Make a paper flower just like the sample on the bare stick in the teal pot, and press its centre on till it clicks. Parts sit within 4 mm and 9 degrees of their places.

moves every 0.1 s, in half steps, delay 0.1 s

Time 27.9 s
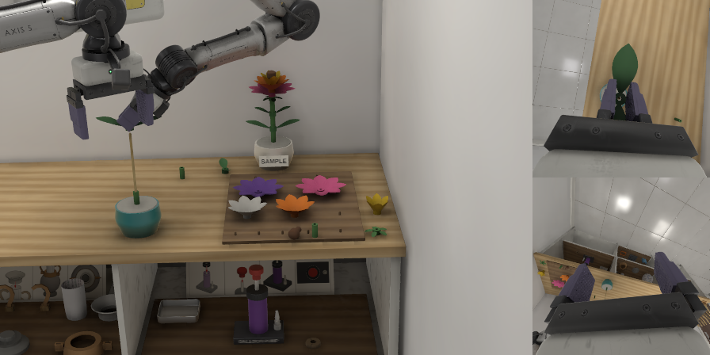C523 R439613566500600500415500447094e359577559 L411665722430571499499500600018e509615769

hold
hold
L500506500
L501512498
L499514498
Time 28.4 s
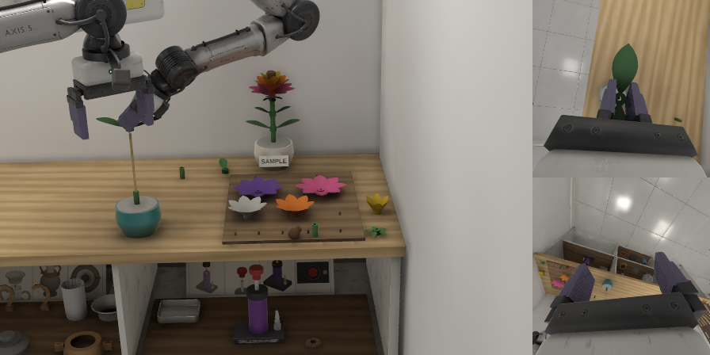C523 R439613566500600500415500447094e359577559 L411666722430571499499500600018e509616769

L500518500
L500530500
L500546500
L500568500
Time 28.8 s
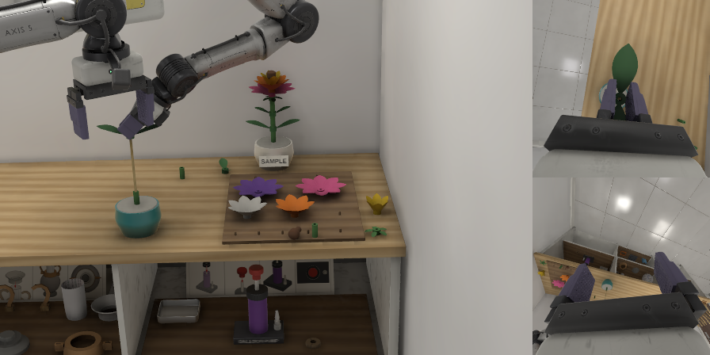C523 R439613566500600500415500447094e359577559 L411672722430571499499500600018e508617768

L500582500
L500586500
L500586500e491530471
L500582500
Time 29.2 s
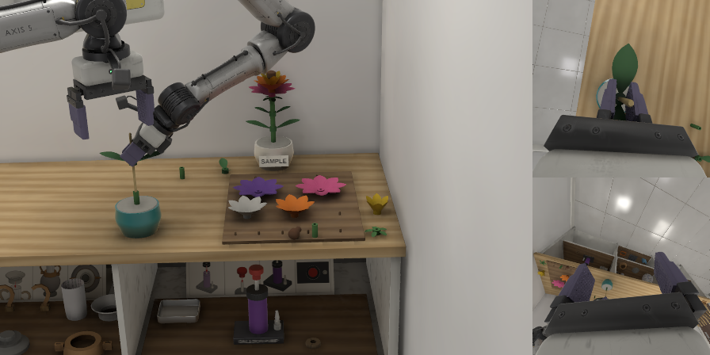C523 R439613566500600500415500447094e359577559 L411689722429571499499500600018e506622765

L501572498
L500552500
L500530500
L500514500
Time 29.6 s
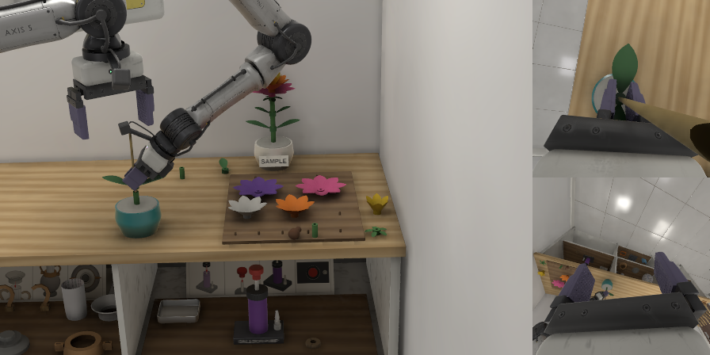C523 R439613566500600500415500447094e359577559 L411703722430571499499500600018e504628759

hold
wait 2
L500500500500500500520
hold
hold
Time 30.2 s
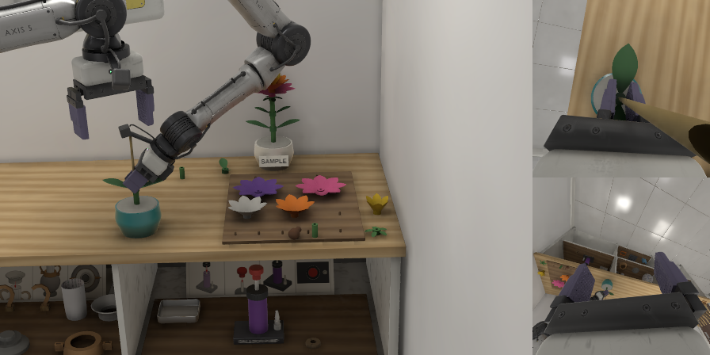C523 R439613566500600500415500447094e359577559 L411704722430571499499500600018e503628759

hold
hold
hold
L506494500
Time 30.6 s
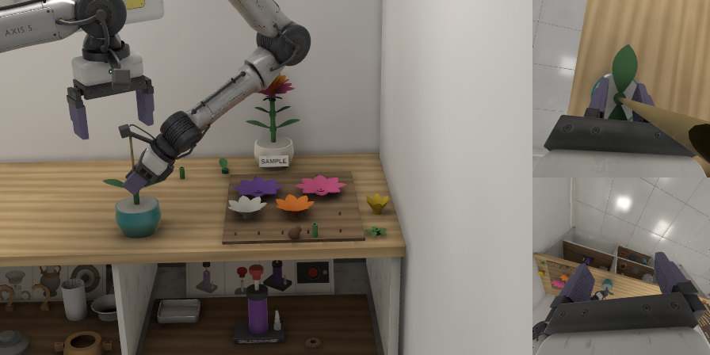C523 R439613566500600500415500447094e359577559 L411704722430571499499500600038e503628759

L518484501
L536470505
L557454513500504500500
L556456537500512500500
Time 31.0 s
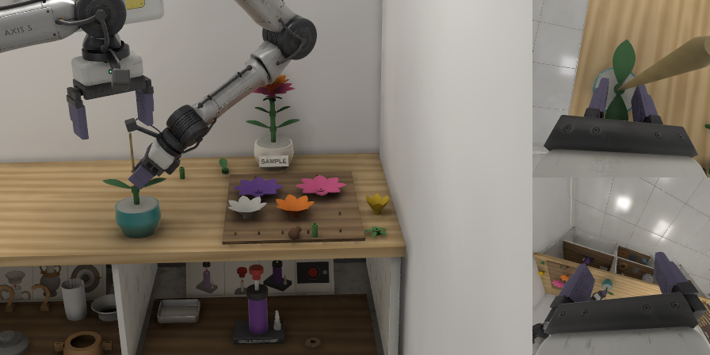C523 R439613566500600500415500447094e359577559 L416699723430571499499500600038e507625760

L538474576499524502500
L516490604499534502500
L508498612500538500500
L508500612500538500500e511482507
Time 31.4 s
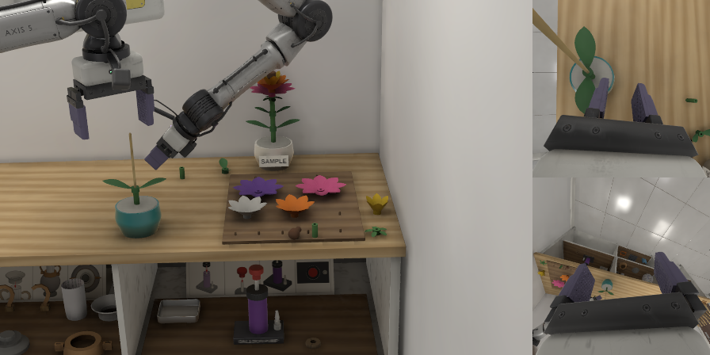C523 R439613566500600500415500447094e359577559 L424694740431571513518500598038e516615762

L508500614500538500500e509486506
L509502614500538500500
L508504612502538501500
L509510610502538501500
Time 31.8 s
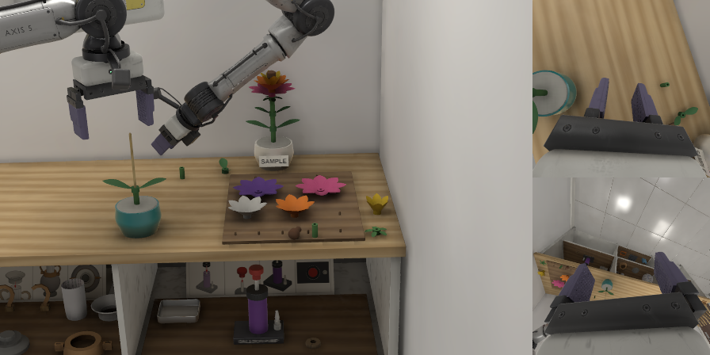C523 R439613566500600500415500447094e359577559 L425694761436571529542501591038e518611764

L508520603500538500500
L508532597500536500500
L509544591500536500500
L509554583501538498500
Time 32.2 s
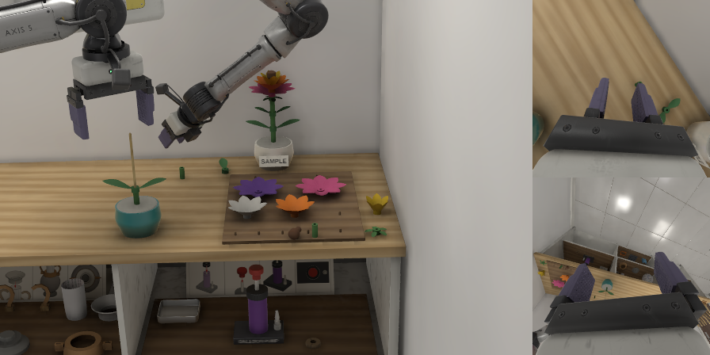C523 R439613566500600500415500447094e359577559 L428699786448571548568501574038e514613766

L509562577501536498500e460548487
L507558562500530500500
L506542541500520500500
L504524524501512498500
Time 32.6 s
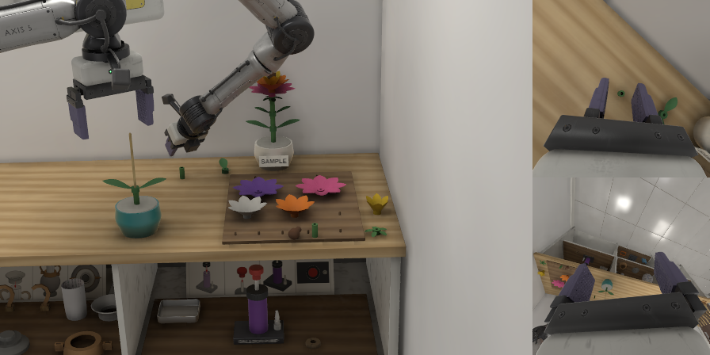C523 R439613566500600500415500447094e359577559 L429712801461571559583501555038e507622764

hold
hold
hold
hold
hold
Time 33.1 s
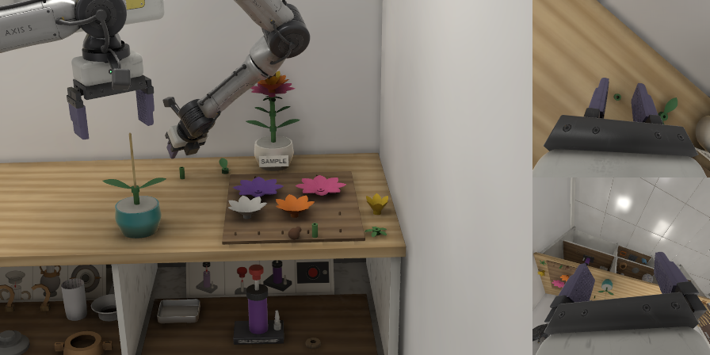C523 R439613566500600500415500447094e359577559 L430714803463571560585500552038e504624764

L500516500500500500496
L502532501
L501544498
L501550498501500502500
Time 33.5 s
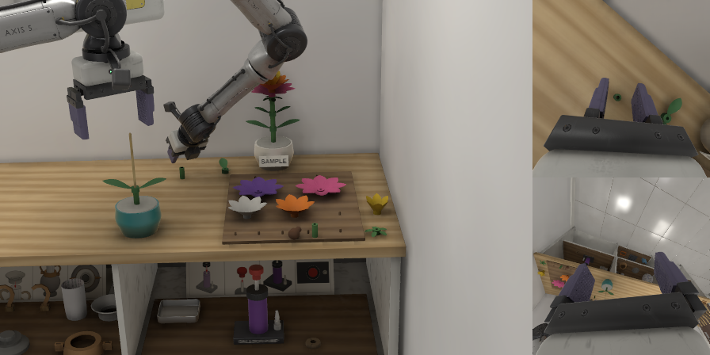C523 R439613566500600500415500447094e359577559 L430718803463571560585500552035e503626763

L501544498
L501530498500500500500
L500514500
hold
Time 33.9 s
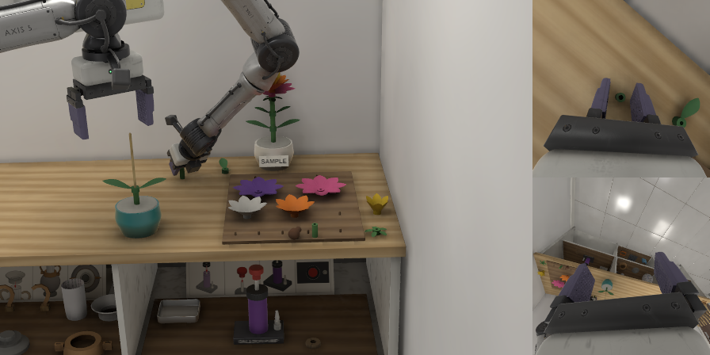C523 R439613566500600500415500447094e359577559 L430726803463570561585500552034e498631760

L500500500
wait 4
L498500501
hold
hold
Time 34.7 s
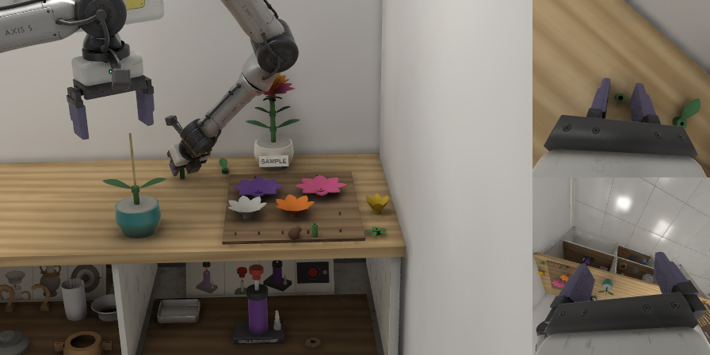C523 R439613566500600500415500447094e359577559 L430726803463570561585500552034e497631760

hold
L500500500500500500466
hold
hold
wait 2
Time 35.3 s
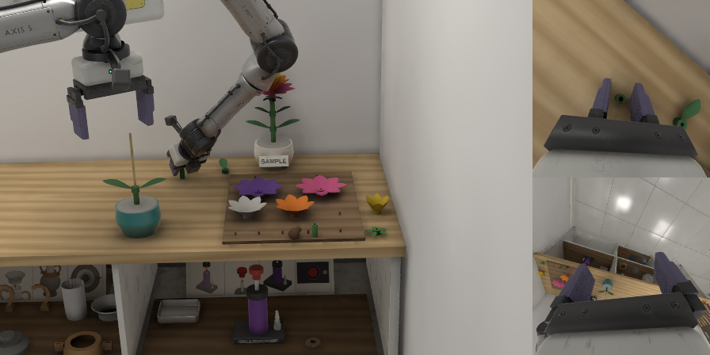C523 R439613566500600500415500447094e359577559 L430726803463570561585500552027e497631760

hold
hold
hold
L500496500
L500484500
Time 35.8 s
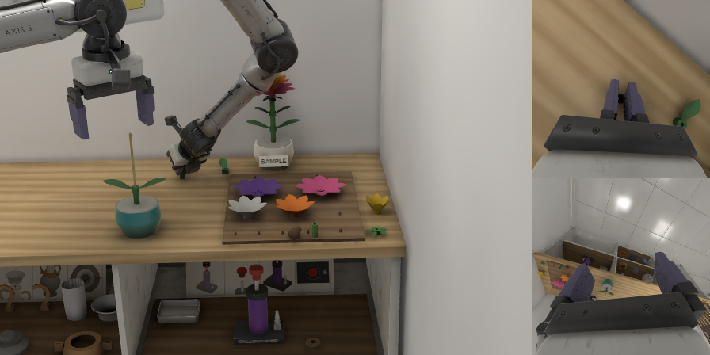C523 R439613566500600500415500447094e359577559 L430726803463570561585500552012e497631760

L501466498
L500440492
L497420479e543458516
L491418454e542464505
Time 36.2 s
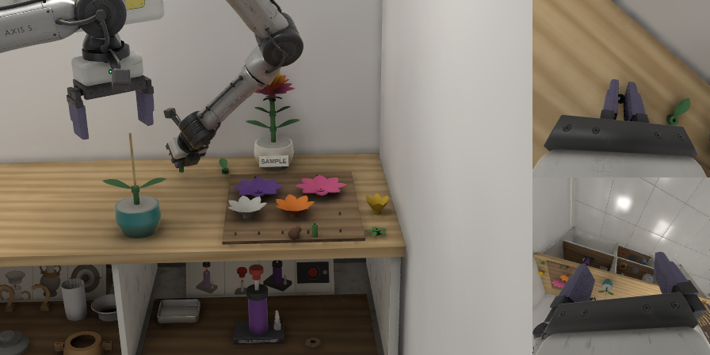C523 R439613566500600500415500447094e359577559 L429719803463570561585500552012e501627762

L485426432e534474496
L481428421e529482493
L481430421
L484430419
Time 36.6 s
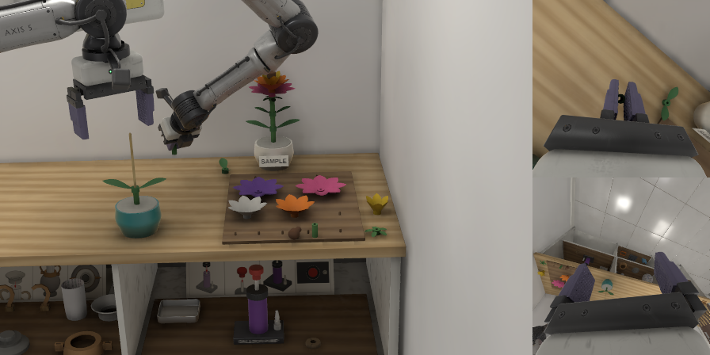C523 R439613566500600500415500447094e359577559 L427702790463570560585500552012e509620762

L482430419
L482430419
L481428421500502500500
L482430419
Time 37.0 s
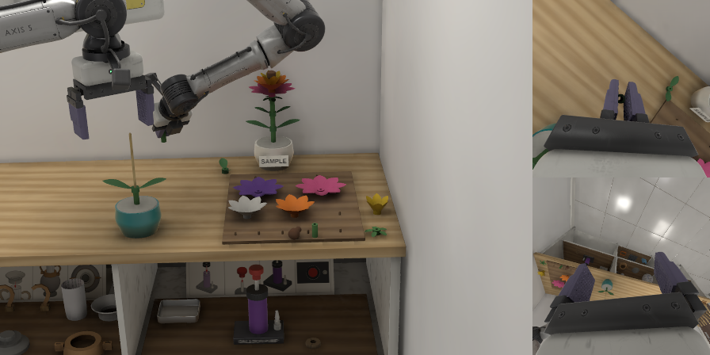C523 R439613566500600500415500447094e359577559 L423687773463570560585500552012e513619760

L482432419e495524470
L482430419e491532464
L482432417e483540461
L480444412e474550450
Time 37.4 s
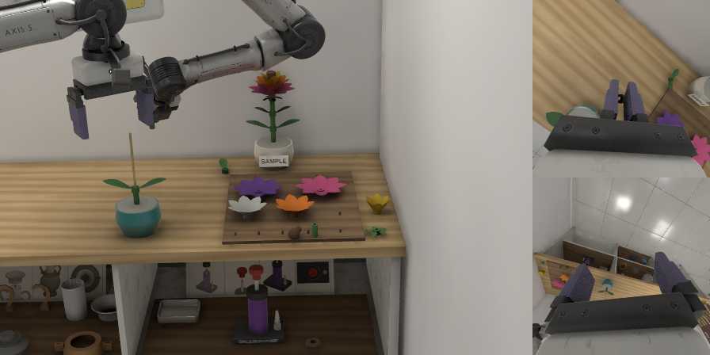C523 R439613566500600500415500447094e359577559 L420673758463571560586500552012e512624755

L477456405e467556438
L478474401e463556426
L479490408500502500500e463550426
L484500428
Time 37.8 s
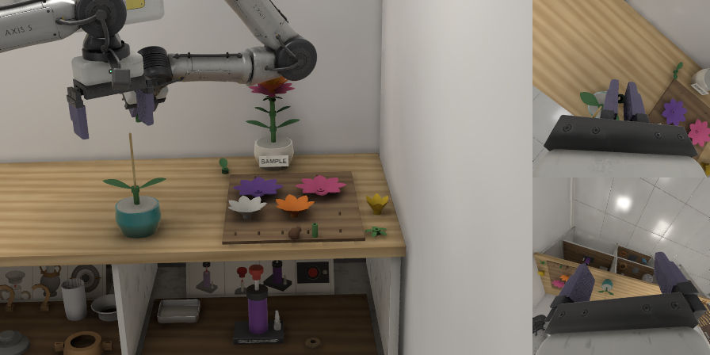C523 R439613566500600500415500447094e359577559 L415662736463571561586500552012e506635743

L489502454
L495502478
hold
L500500500
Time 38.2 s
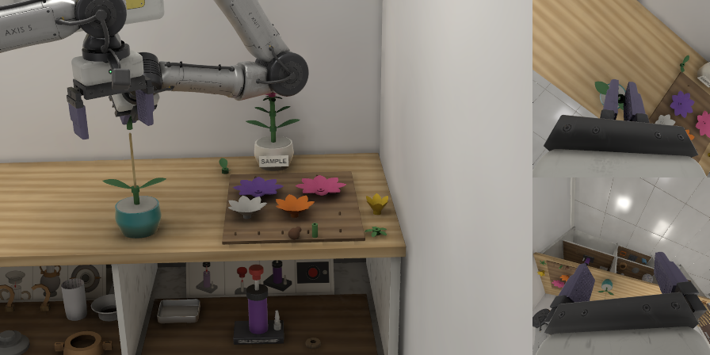C523 R439613566500600500415500447094e359577559 L413662725464571561586500551012e501640734

hold
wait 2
L499506502
L499514502
L499516502
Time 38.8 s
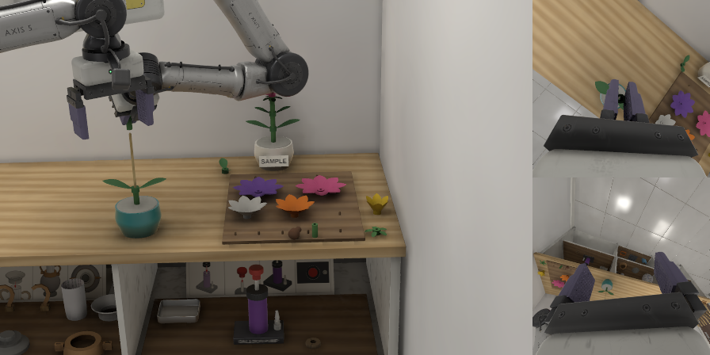C523 R439613566500600500415500447094e359577559 L413662725464571561586500551012e501640734

L500516500
L500524500
L500536500
L500558500
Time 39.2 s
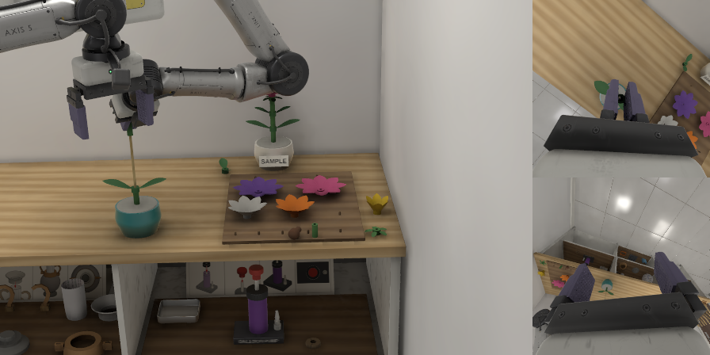C523 R439613566500600500415500447094e359577559 L413665725464571561586500551012e502640734

L500576500
L500586500
L500586500
L500578500
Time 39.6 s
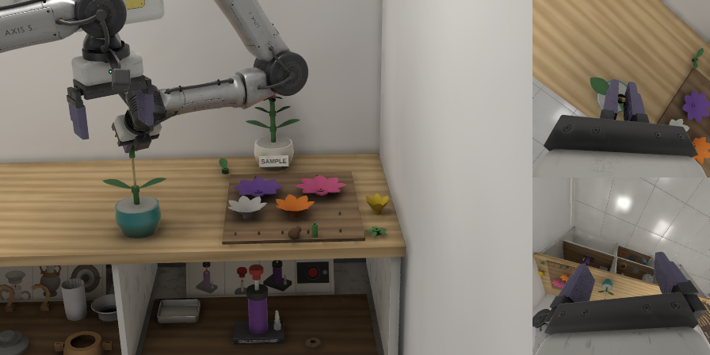C523 R439613566500600500415500447094e359577559 L413682725464570561586500551012e501640735

L500568500
L500550500e494506490
L500530500
L500512500
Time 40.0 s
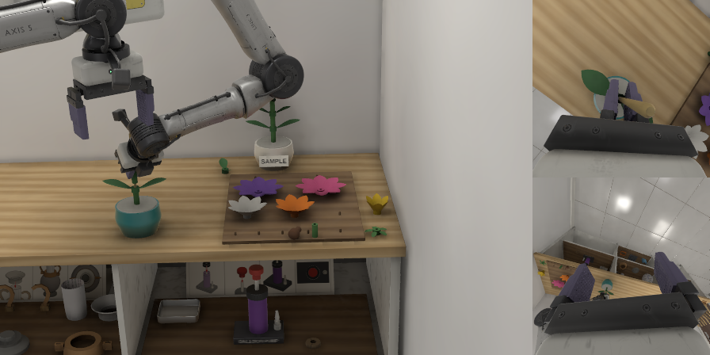C523 R439613566500600500415500447094e359577559 L413696725464571561586500551012e499641734

L500502500
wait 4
L501500498
hold
hold
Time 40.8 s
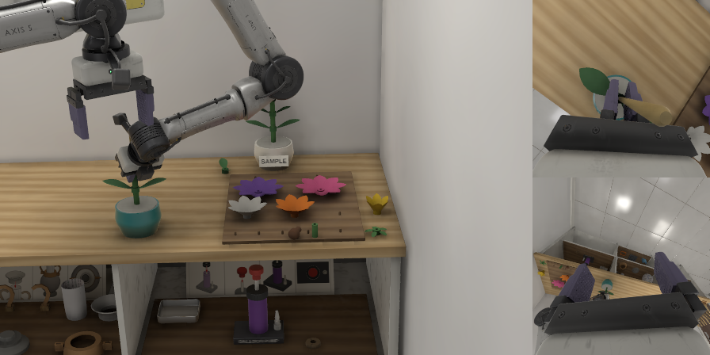C523 R439613566500600500415500447094e359577559 L413698725464571561586500551012e499642733

hold
L500500500500500500523
hold
hold
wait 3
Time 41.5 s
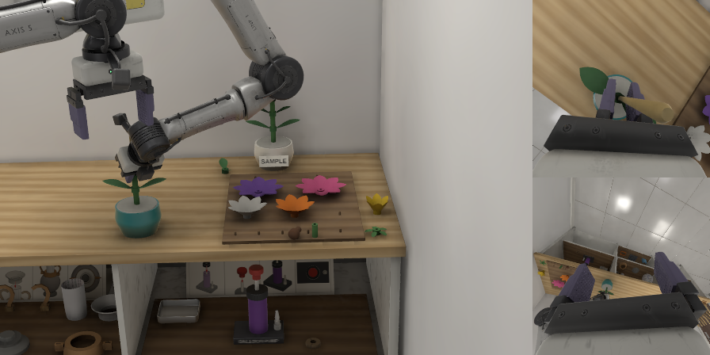C523 R439613566500600500415500447094e359577559 L413698725464571561586500551024e499642733

hold
hold
L501500498
L507498487
L517496474
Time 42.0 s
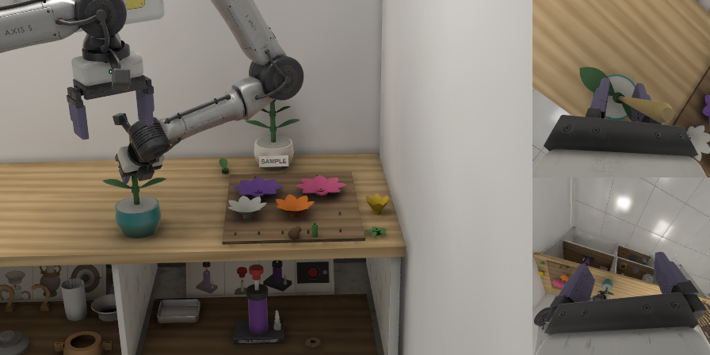C523 R439613566500600500415500447094e359577559 L413698725464571561586500551035e499642733

L538494456
L557494447500502500500
L579502465500504500500
L594514496500506500500
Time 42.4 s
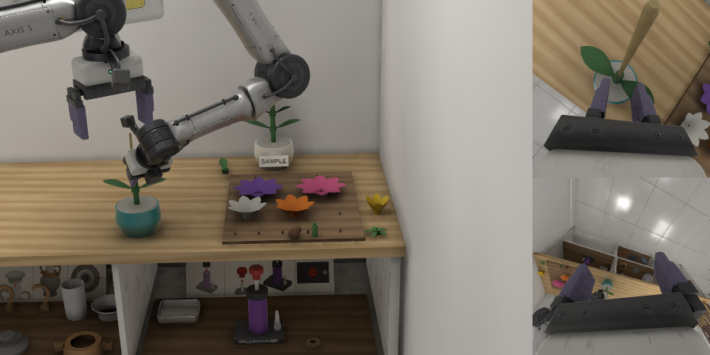C523 R439613566500600500415500447094e359577559 L420697716464571561586500551035e503640729

L596520529500508500500
L587522554500510500500
L568522573500510500500
L551520588501508498500
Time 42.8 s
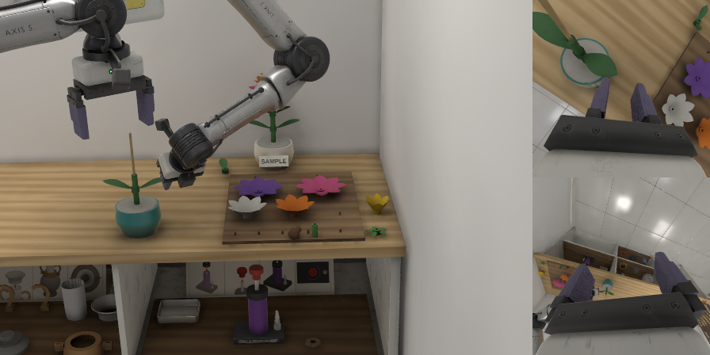C523 R440613566500600500415500447094e359577559 L440700720468571563589501546035e514631734

L539518597501508498500e521464545
L531518601500508500500e516466541
L530518599500508500500
L529516601500508500500
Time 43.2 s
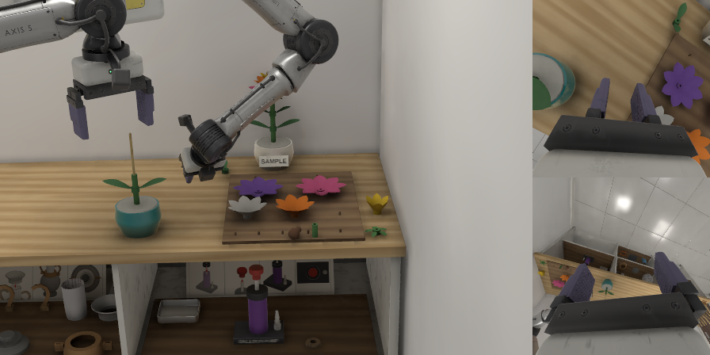C523 R439613566500600500415500447094e359577559 L449704740472571565592500540035e519623744

L527516602500508500500
L523516601500508500500
L519514602500508500500
L516512604500508500500
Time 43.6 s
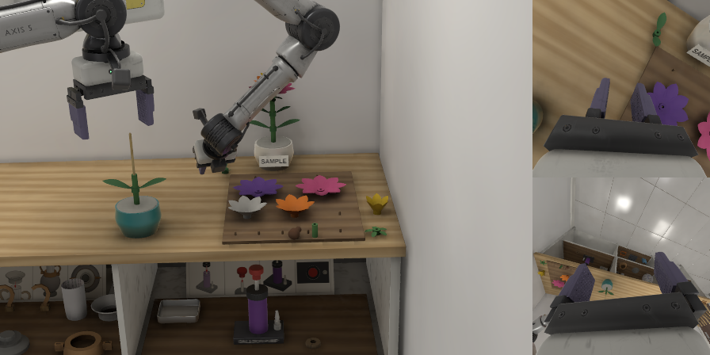C523 R439613566500600500415500447094e359577559 L455708762476571566594500534035e520617752

L512512604500508500500
L508512605500508500500
L506510605500508500500
L504510602500508500500e486498521
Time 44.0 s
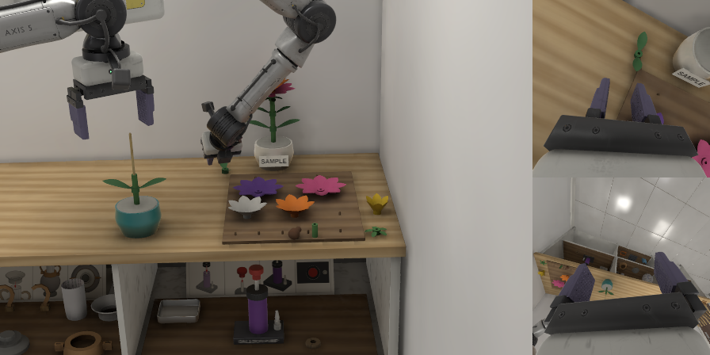C523 R439613566500600500415500447094e359577559 L458711785479571568596500529035e518614759

L505510600501508498500
L503508592501506498500
L503504569500504500500
L503504542500504500500
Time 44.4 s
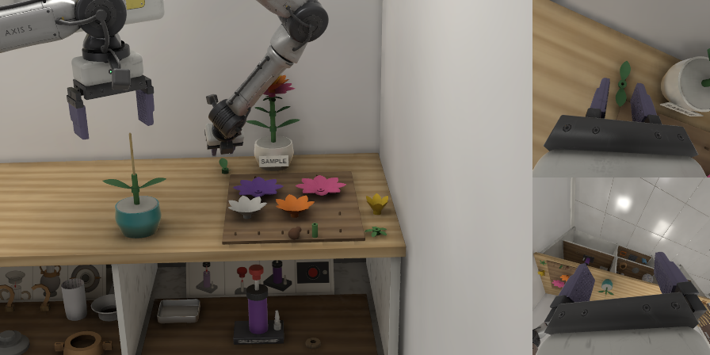C523 R439613566500600500415500447094e359577559 L459713804483571569597500524035e514615764

L501502519
hold
hold
hold
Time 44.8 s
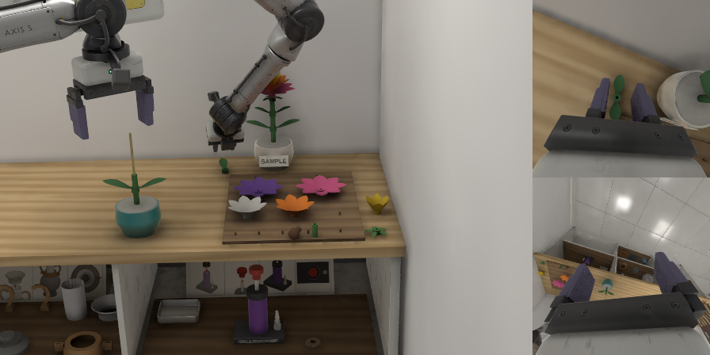C523 R439613566500600500415500447094e359577559 L459713812485571569598500522035e512615766

hold
hold
L500512500
L500524500
L501538498
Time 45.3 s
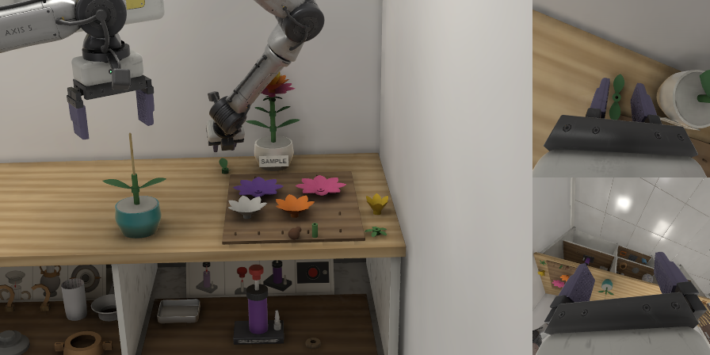C523 R439613566500600500415500447094e359577559 L459714812485571569598500522035e512615766

L502548501
L500550500
L498544499
L501532498
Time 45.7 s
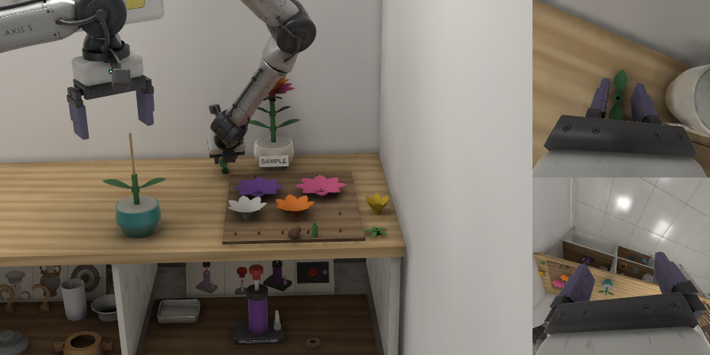C523 R439613566500600500415500447094e359577559 L460722812485571569598500522035e507622764

L502522499
hold
hold
L500500500
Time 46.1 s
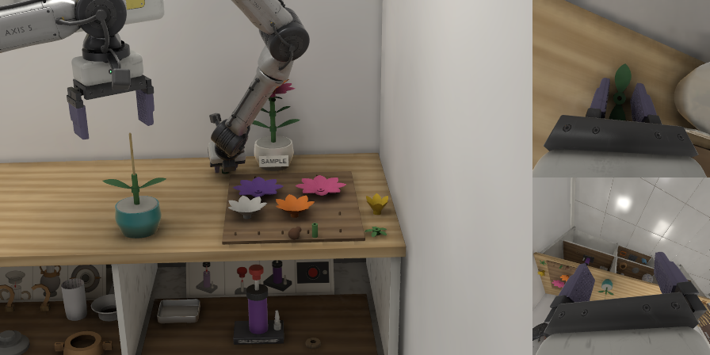C523 R439613566500600500415500447094e359577559 L460729812485570569598500522035e503626762

hold
L500500500499500502464
hold
hold
hold
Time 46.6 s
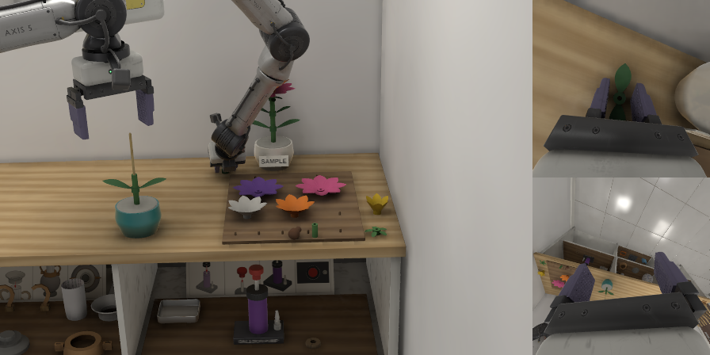C523 R439613566500600500415500447094e359577559 L460729812484571569598500522031e504625762

hold
hold
L500498500
L500484500
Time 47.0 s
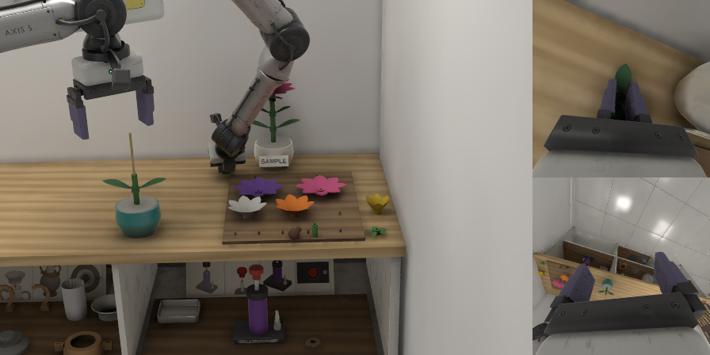C523 R439613566500600500415500447094e359577559 L460729812484571569598500522018e504625762

L498466499e524478504
L494440492500494500500e539460510
L486420476500488500500e550444515
L473420452500476500500e546444512
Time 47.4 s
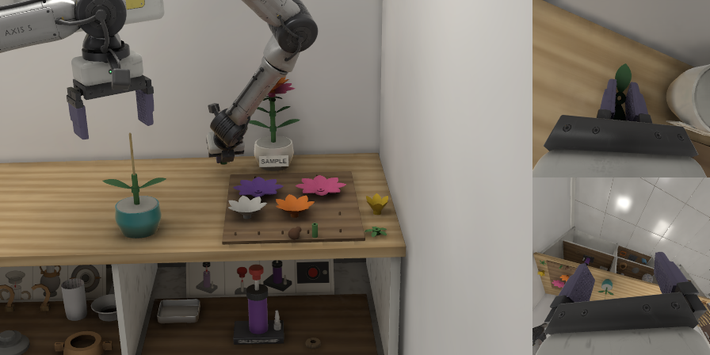C523 R439613566500600500415500447094e359577559 L458719811483571569597500524018e509621763

L460430430500466500500e540452506
L453438418500462500500e532460502
L452438415500462500500
L451438417499460502500
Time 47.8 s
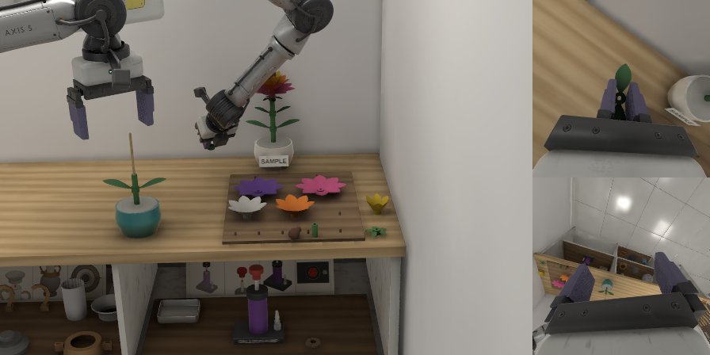C523 R439613566500600500415500447094e359577559 L450704796467571562589500546018e517610765

L452438415499460502500
L454438416500460500500
L454438416500462500500
L454438416499460502500
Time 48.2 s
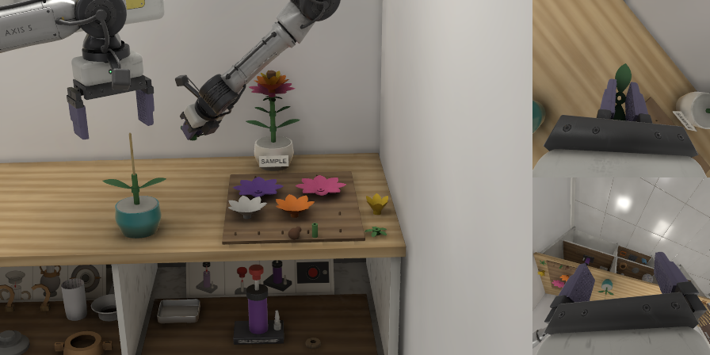C523 R439613566500600500415500447094e359577559 L440690778451571550572500570018e521603766

L454438416499460502500
L454438414499462502500
L454438414500462500500
L456438416500462500500
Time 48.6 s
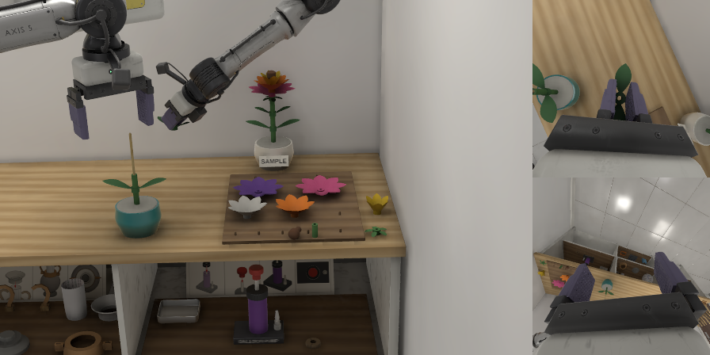C523 R439613566500600500415500447094e359577559 L430677759438571534549500587018e523599768

L456442414499462502500
L455452412499460502500e483522502
L453464409500460500500
L452480407500462500500
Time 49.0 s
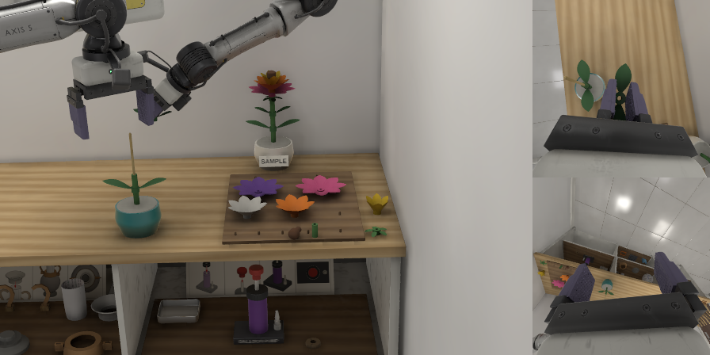C523 R439613566500600500415500447094e359577559 L421665741431571516522500598018e520601769

L455492412500466500500
L466498431500474500500
L479502455498482499500
L491502479
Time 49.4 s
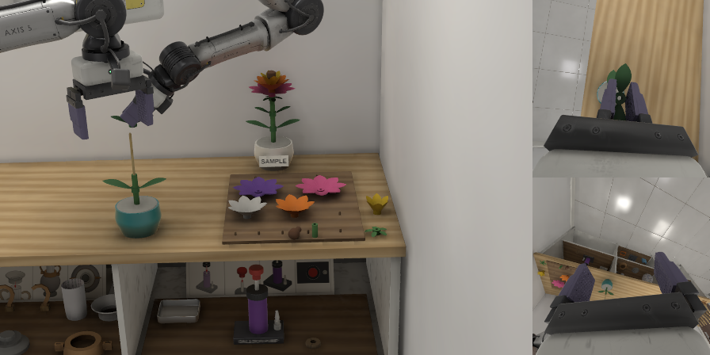C523 R439613566500600500415500447094e359577559 L412664724429571500500500600018e511612770

hold
L501500498
hold
hold
L498506499
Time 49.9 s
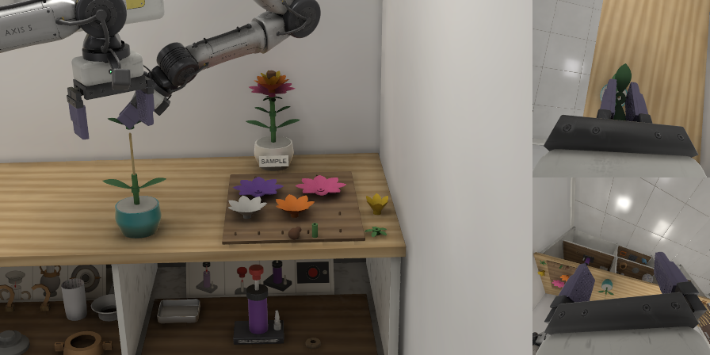C523 R439613566500600500415500447094e359577559 L412664722429571498498501600018e509614770

L496512499
L498514499
L500514500502500501500
L500514500
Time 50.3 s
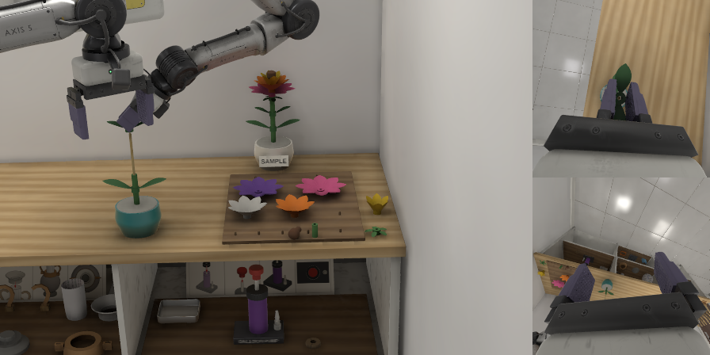C523 R439613566500600500415500447094e359577559 L411666722429571498498501600018e509615769

L500518500
L499534502
L500552500
L500566500e497522481
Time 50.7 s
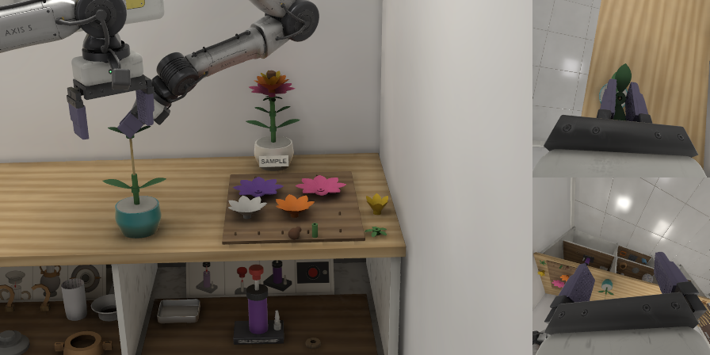C523 R439613566500600500415500447094e359577559 L411671722429571499498500600018e508616768

L500574500
L500570500
L500560500
L500544500
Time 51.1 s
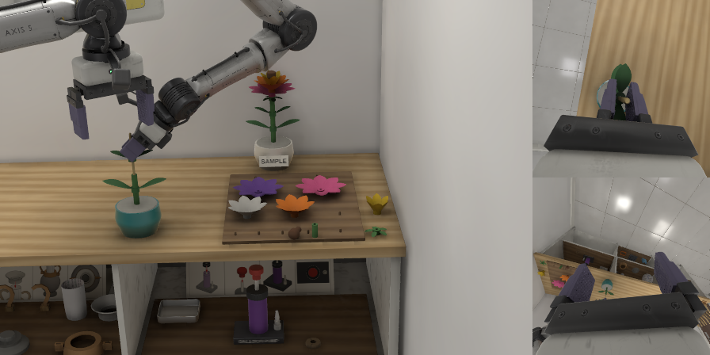C523 R439613566500600500415500447094e359577559 L411685722429570499498500600018e507621765

L500526500
L500510500
hold
hold
